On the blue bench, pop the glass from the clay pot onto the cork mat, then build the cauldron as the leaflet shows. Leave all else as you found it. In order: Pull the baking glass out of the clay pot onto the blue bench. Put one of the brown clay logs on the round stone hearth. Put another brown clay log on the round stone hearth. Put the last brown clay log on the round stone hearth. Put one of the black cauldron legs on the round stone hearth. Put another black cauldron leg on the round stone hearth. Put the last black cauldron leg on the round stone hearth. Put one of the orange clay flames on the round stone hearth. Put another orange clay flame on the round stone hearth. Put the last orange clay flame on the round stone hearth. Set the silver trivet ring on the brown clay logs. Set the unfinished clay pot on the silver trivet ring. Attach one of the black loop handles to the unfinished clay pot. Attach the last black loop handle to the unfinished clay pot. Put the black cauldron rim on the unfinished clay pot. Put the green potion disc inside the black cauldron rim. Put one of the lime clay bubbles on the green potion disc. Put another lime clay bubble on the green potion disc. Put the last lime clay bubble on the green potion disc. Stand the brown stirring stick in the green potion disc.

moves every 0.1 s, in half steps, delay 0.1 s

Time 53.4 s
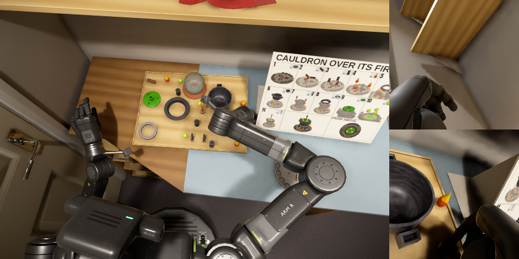C568 R527727342500600500578500563010t515529625i515564625m506544574r490540566l479539559e571672279 L399694346475524594509597477022t515479624i515428625m507457574r490460566l478461560e377756245

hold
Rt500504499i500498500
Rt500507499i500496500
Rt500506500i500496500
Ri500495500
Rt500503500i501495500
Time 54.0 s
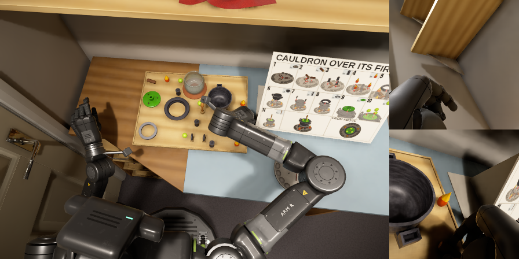C568 R527727342500600501578500563004t515534624i515563625m506544574r490541566l479539560e571672279 L399694346475524594509597477022t515479624i515428625m507457574r490460566l478461560e377756245

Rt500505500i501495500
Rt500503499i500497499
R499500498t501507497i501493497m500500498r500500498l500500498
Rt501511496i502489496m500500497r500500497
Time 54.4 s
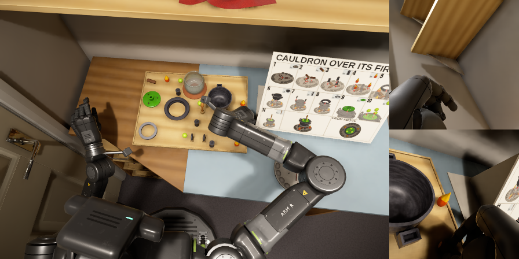C568 R527727342500600501578500563002t515535625i516560626m506544574r490541566l479539560e571672279 L399694346475524594509597477022t515479624i515428625m507457574r490460566l478461560e377756245

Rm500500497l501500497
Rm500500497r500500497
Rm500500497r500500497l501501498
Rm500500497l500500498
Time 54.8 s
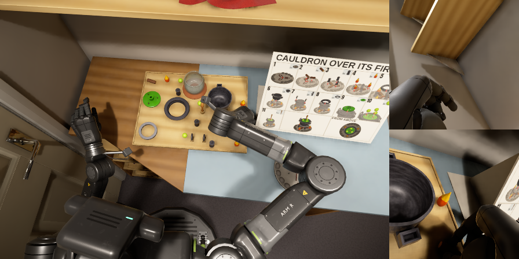C568 R527727342500600501578500563001t515536624i516559625m506544570r490540562l479539556e571672279 L399694346475524594509597477022t515479624i515428625m507457574r490460566l478461560e377756245

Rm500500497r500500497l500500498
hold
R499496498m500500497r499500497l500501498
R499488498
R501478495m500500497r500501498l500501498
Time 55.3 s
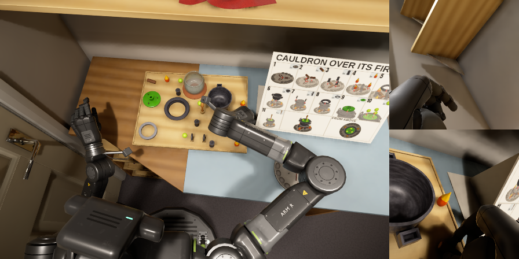C568 R527727342500600500578500563001t515536624i516559625m507544567r490540559l479540554e571672279 L399694346475524594509597477022t515479624i515428625m507457574r490460566l478461560e377756245

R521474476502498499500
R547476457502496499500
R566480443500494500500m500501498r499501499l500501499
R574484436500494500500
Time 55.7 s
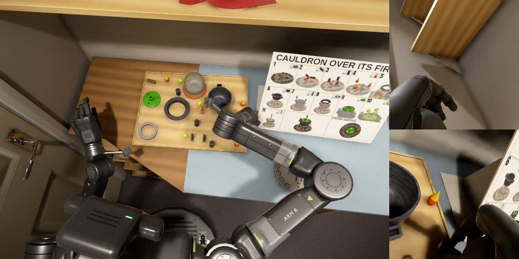C568 R534722336501600501577499564001t515536624i516559625m507544564r490541557l479541552e578672268 L398694346475524594509597477022t515479624i515428625m507457574r490460566l478461560e377756245

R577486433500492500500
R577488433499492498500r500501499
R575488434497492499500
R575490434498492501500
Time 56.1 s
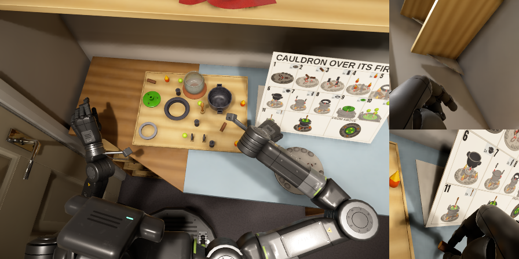C568 R548720324501600501573499568001t515536624i516559625m507545562r490542556l478542551e586674250 L399694346475524594509597477022t515479624i515428625m507457574r490460566l478461560e377756245

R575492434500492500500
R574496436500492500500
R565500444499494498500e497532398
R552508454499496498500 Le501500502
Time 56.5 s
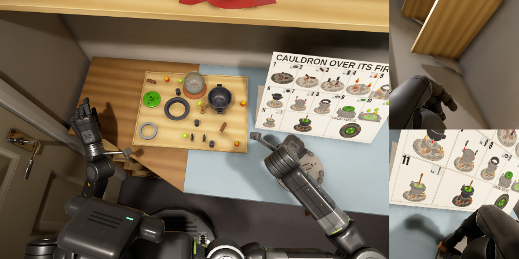C568 R565719309500600501569499572001t515536624i516559625m507545562r490543556l478542551e589679224 L399694346475524594509597477022t515479624i515428625m507457574r490460566l478461560e377756245

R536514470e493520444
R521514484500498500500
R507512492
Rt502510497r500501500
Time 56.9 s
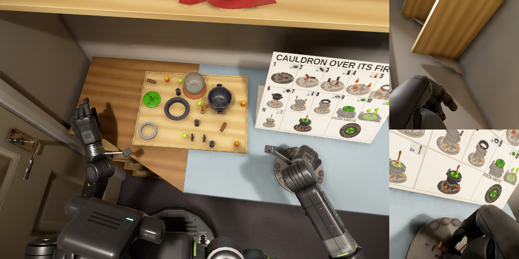C568 R573722302500600500567499574001t515536624i516559625m507545562r490543556l478542551e587683211 L399694346475524594509597477022t515479624i515428625m507457574r490460566l478461560e377756245

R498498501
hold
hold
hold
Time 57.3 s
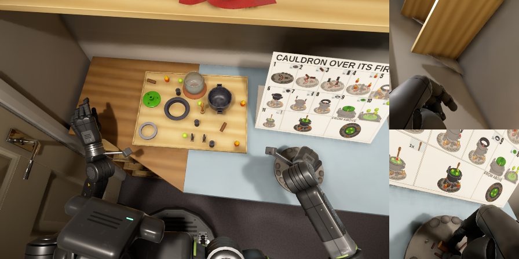C568 R574722302500600500567500574001t516536624i516559625m507545562r490543556l478542551e587684210 L399694346475524594509597477022t515479624i515428625m507457574r490460566l478461560e377756245

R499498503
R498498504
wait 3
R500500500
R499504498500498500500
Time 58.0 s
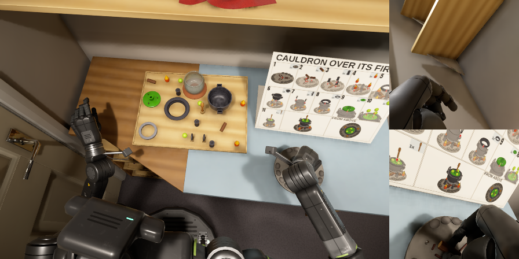C568 R574722302500600500567500574001t516536624i516559625m507545562r490543556l478542551e587683211 L399694346475524594509597477022t515479624i515428625m507457574r490460566l478461560e377756245

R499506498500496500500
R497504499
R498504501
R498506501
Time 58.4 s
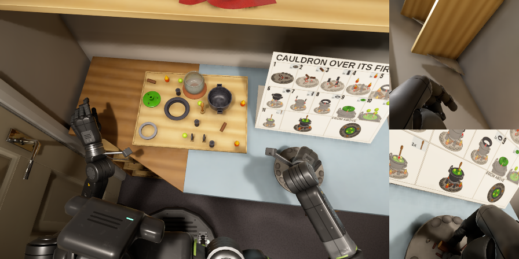C568 R574723302500600500566500575001t516536624i516559625m507545562r490543556l478542551e586684210 L399694346475524594509597477022t515479624i515428625m507457574r490460566l478461560e377756245

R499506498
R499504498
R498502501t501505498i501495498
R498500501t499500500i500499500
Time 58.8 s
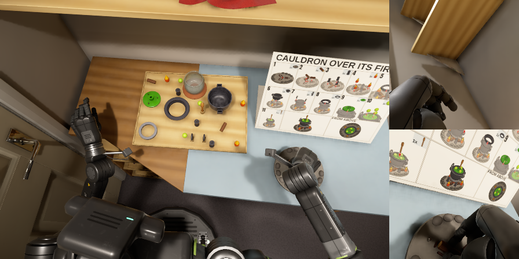C568 R574725302500600500566500575001t516536624i516559625m507545562r490543556l478542551e586684209 L399694346475524594509597477022t515479624i515428625m507457574r490460566l478461560e377756245

Rt500499500i500501500
Rt500499500i500502500
Rt501498500i500502500
Rt500497500i499503500
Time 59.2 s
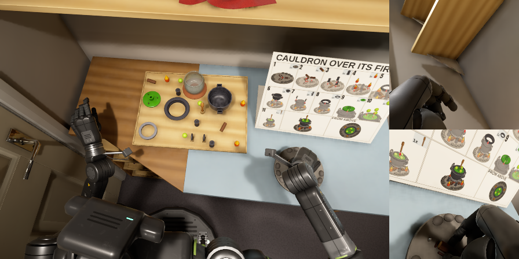C568 R574725302500600500566500575004t516534624i516561625m507545562r490543556l478542551e586683210 L399694346475524594509597477022t515479624i515428625m507457574r490460566l478461560e377756245

Rt500493500i499505500m500499504r500498503l501498502
Rr500497504l500499503
Rm500499507r500498507l500498506
Rl500499504
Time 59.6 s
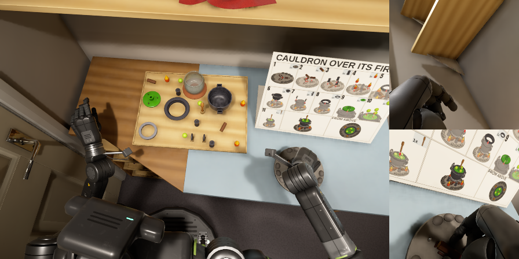C568 R574725302500600500566500575012t516528624i515566625m507544565r490541558l478540553e586683210 L399694346475524594509597477022t515479624i515428625m507457574r490460566l478461560e377756245

Rm500500503r500499503
Rm500500502r500500502l501500502
Rm500500502r500500502
Rr500500502
Rm499500502l500500501
R498488501m499500502r500500501
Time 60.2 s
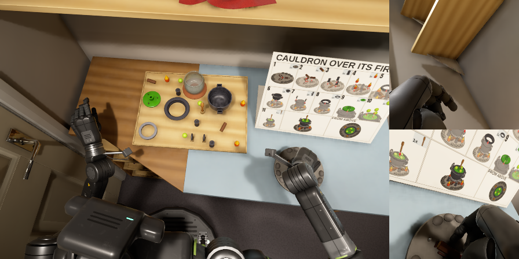C568 R574725302500600500566500575013t516527624i515567625m507543571r490540565l479539558e586683210 L399694346475524594509597477022t515479624i515428625m507457574r490460566l478461560e377756245

R498470501m500500502l500500501
R483464507502492499500m500500502
R461474520501478497500
R444486530500466496500t500502500i500497500
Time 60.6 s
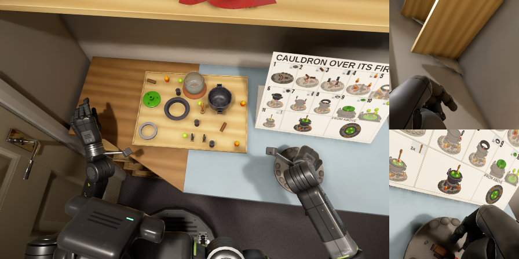C568 R573721302501600501564499576013t516527624i515567625m506543574r490540566l479539559e587683210 L399694346475524594509597477022t515479624i515428625m507457574r490460566l478461560e377756245

R440494532500462493500t500506499i501493499m500500498r500500498l500500499
R445496529500460493500t500502500i500498500m500501500r500501500l501500500
R450496526501460495500t499499500i499502500m500500501r500500501
R452496525501462495500m500500501r500500501l500500501
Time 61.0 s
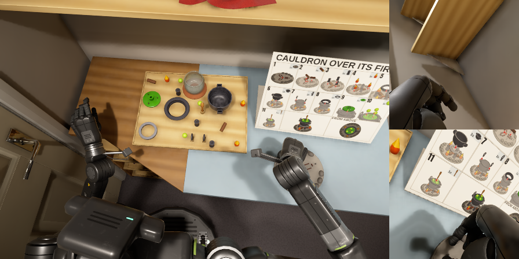C568 R560719310505600502539496592008t516530624i516563625m506544573r490541565l479539559e588681219 L399694346475524594509597477022t515479624i515428625m507457574r490460566l478461560e377756245

R453498523501462495500
R456498523501462495500
R457498522501462495500
R457496522501460495500
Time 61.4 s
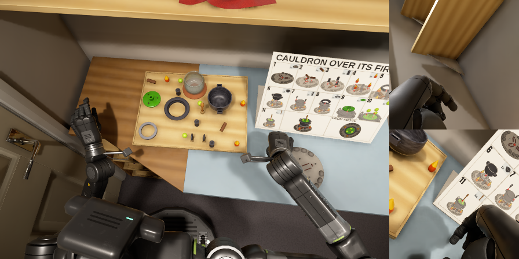C568 R552719314508600504515495599011t515528624i515565625m506543574r490540566l479539560e589680223 L399694346475524594509597477022t515479624i515428625m507457574r490460566l478461560e377756245

R457496522501460495500
R459498521501462495500
R458498520501462495500
R460498519501462495500
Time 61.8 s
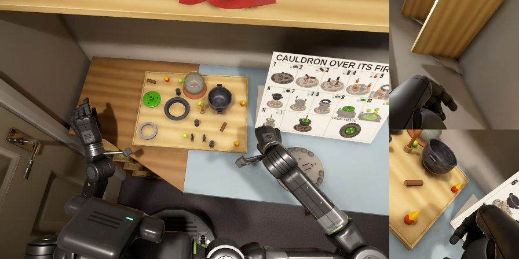C568 R543719320511599508482494598011t515528624i515566625m506543574r490540566l479539560e589678230 L399694346475524594509597477022t515479624i515428625m507457574r490460566l478461560e377756245

R459498521501460495500
R457498522501460495500
R457498522501462495500
R457500522501462495500
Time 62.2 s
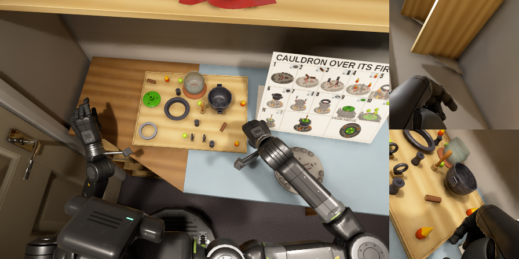C568 R534719324513598512454495589011t515528624i515566625m506543574r490540566l479539560e588677238 L399694346475524594509597477022t515479624i515428625m507457574r490460566l478461560e377756245

R457500522501462495500e496486541
R456498523501462495500
R451498524501462495500
R448502526501462495500
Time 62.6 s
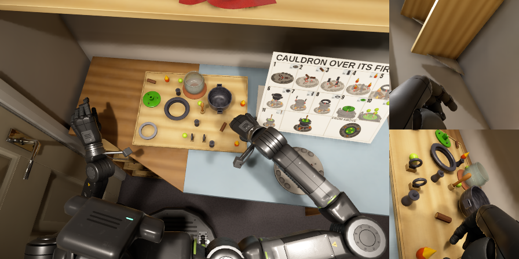C568 R525719330513598516431497572011t515528624i515566625m506543574r490540566l479539560e586674248 L399694346475524594509597477022t515479624i515428625m507457574r490460566l478461560e377756245

R447500528501462495500
R450502526501466495500
R459506521501474497500
R474504515502484499500
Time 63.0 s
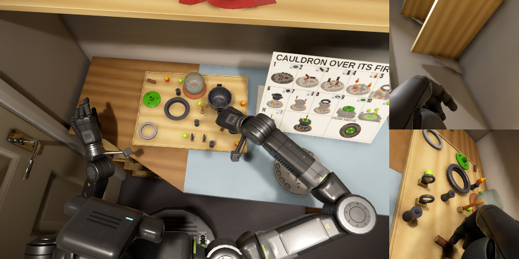C568 R515720336512597520415500552011t515528624i515566625m506543574r490540566l479539560e583673260 L399694346475524594509597477022t515479624i515428625m507457574r490460566l478461560e377756245

hold
R497498499
hold
hold
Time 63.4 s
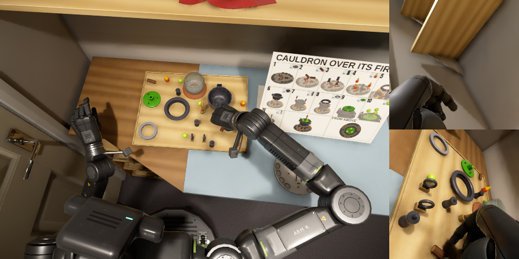C568 R513720337511597521412499548011t515528624i515566625m506543574r490540566l479539560e582673261 L399694346475524594509597477022t515479624i515428625m507457574r490460566l478461560e377756245

hold
hold
R498498497
hold
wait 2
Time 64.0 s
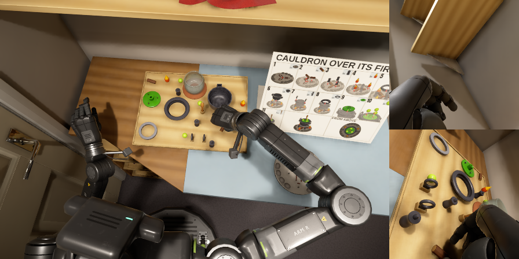C568 R513721337511597521412499548011t515528624i515566625m506543574r490540566l479539560e582673261 L399694346475524594509597477022t515479624i515428625m507457574r490460566l478461560e377756245

R501514502499500498500e499496503
R502530503499498498500
R503530505
R500518504
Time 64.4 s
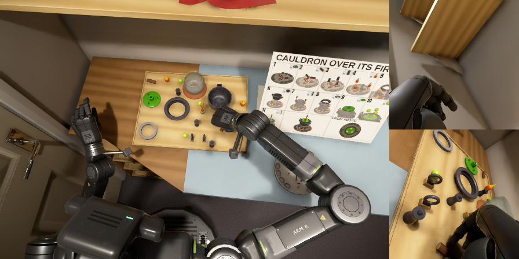C568 R513726338511597521412500547011t515528624i515566625m506543574r490540566l479539560e582673261 L399694346475524594509597477022t515479624i515428625m507457574r490460566l478461560e377756246

R500508500
R499502498
hold
Rt500502500i500497500
Rt500504500i500495500
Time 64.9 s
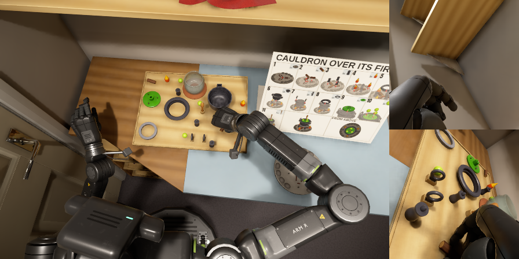C568 R513727338511597521412500547011t515528624i515566625m506543574r490540566l479539560e582674262 L399694346475524594509597477022t515479624i515428625m507457574r490460566l478461560e377756246

Rt500504500
Rt500504500i501494500
Rt500503501i501494500
R499502498t500503500i501493499
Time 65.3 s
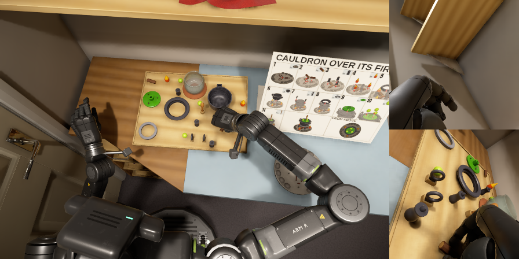C568 R513727338511597521412500547005t515533624i515562626m506543574r490540566l479539560e582674262 L399694346475524594509597477022t515479624i515428625m507457574r490460566l478461560e377756246

Rt500504500i501492499
Rt500502499i500496499
Rt500506498i501493498m500500499r500500499l500500499
Rt501511497i502489496m500500497r500500497l501500497
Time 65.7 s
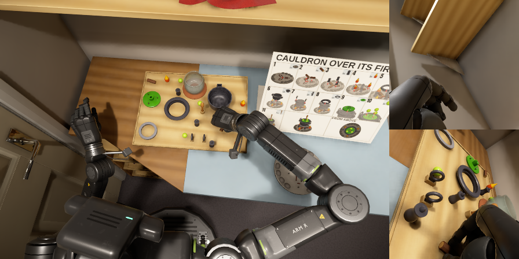C568 R513726339511597521412500547002t515534625i516559626m506543574r490540566l479539560e582674262 L399694346475524594509597477022t515479624i515428625m507457574r490460566l478461560e377756246

Rt501512496i502487495
Rm500500497r500500497l501500497
Ri502487496m500500497r500500497
Rm500500497r500500497l500500498
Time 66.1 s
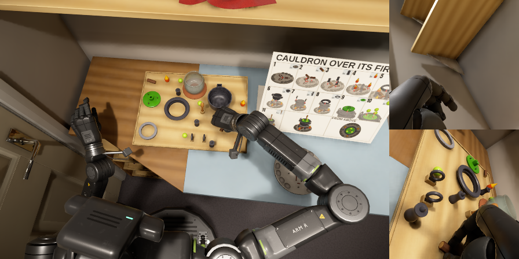C568 R513727339511597521412500547001t515535624i516558626m506544571r490540563l479539556e582674262 L399694346475524594509597477022t515479624i515428625m507457574r490460566l478461560e377756246

Rm500500497r500500497l500500498
R501500497
R499490498m500500497r500501497l500501498
R500474496
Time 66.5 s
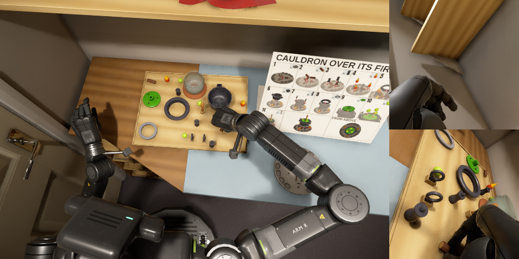C568 R513726338511597521412500547001t515535624i516558626m506544567r490540559l479540554e582674262 L399694346475524594509597477022t515479624i515428625m507457574r490460566l478461560e377756246

R508448491500498500500t502510497i502490496m500500497l500501498
R525432479500496500500t501507499i501493498r499501499
R547438461500494500500t501506499i501495498m500501499r499502500
R568454447500492500500t501508498i501493498m500500501r500501500l500500501
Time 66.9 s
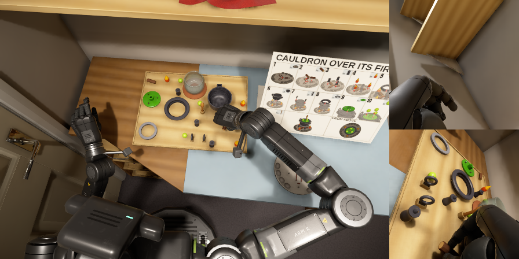C568 R517716336511597521411500546002t515534625i516558626m507544564r490541557l478541552e584672255 L399694346475524594509597477022t515479624i515428625m507457574r490460566l478461560e377756246

R581472437500490500500t501509497i501492497m500500501
R583486436500488500500t501510497i501491497m500500499l500501500
R583496436499488498500t501511497i502489497r500501499l500501499
R585502435499488498500t501512496i502488496
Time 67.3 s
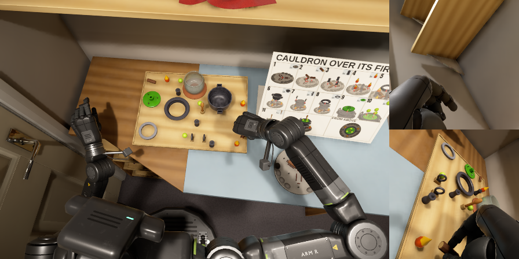C568 R532711324509597523408499540001t515535624i516558626m507544565r490542558l478541553e588675240 L399694346475524594509597477022t515479624i515428625m507457574r490460566l478461560e377756246

R583508436499490498500
R586510437499490498500m500501499r499500499
R584512438497488499500t502513496l500500499e494526430 Le499500498
R584514438497488499500
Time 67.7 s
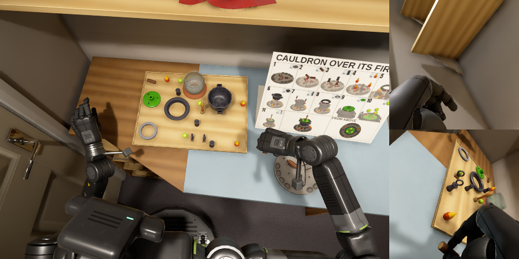C568 R552713309508597524405500531002t515535624i516557626m507545563r490543556l478542552e588681218 L399694346475524594509597477022t515479624i515428625m507457574r490460566l478461560e377756245

R585518439500490500500
R581520440499492498500
R571520447497492499500
R558522457497494499500
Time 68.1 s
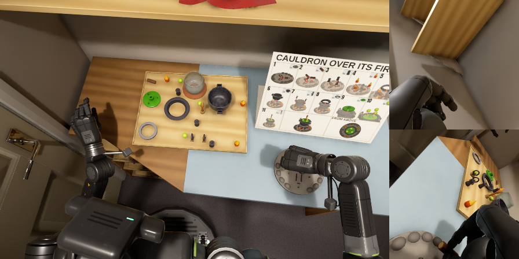C568 R570717296506597524403500524002t515535624i516557626m507545563r489543556l478542551e586685207 L399694346475524594509597477022t515479624i515428625m507457574r490460566l478461560e377756245

R539524471
R521520484499498498500t501509497i501492497
R508512493t501506498i501495498m500499501r500500501l501500501
R502504499m500499502r500500502l501499502
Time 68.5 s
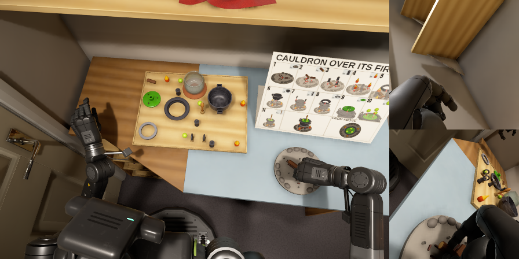C568 R577722290505597524402500522002t515535624i516558626m507545563r489543556l478542551e584685203 L399694346475524594509597477022t515479624i515428625m507457574r490460566l478461560e377756245

Rm500499503r500499502
Rr500499502l501499502
hold
hold
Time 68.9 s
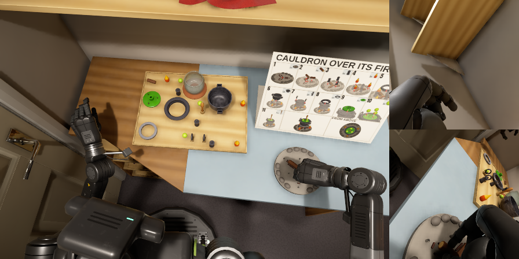C568 R577722290506597523402500522002t516534624i516558626m507544566r490542559l479540554e585685203 L399694346475524594509597477022t515479624i515428625m507457574r490460566l478461560e377756245

R499498503
R498498504
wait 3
R498500501500498500500
R498502501500496500500
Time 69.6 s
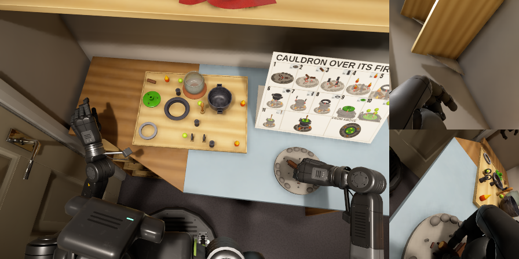C568 R577722290506597523402500522002t516534624i516558626m507544566r490542559l479540554e585685204 L399694346475524594509597477022t515479624i515428625m507457574r490460566l478461560e377756245

R498504501500496500500
R498504501
R498506501
R498506501
